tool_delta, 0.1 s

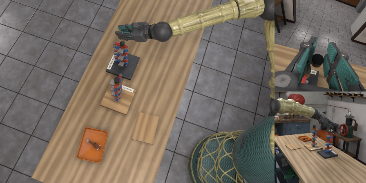R -36 1049 729, -81 50 31, 35 -1 94, 25. Camera 1364, 4 93 37, 100 -4 0

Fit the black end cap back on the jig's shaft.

R493484495500500500475
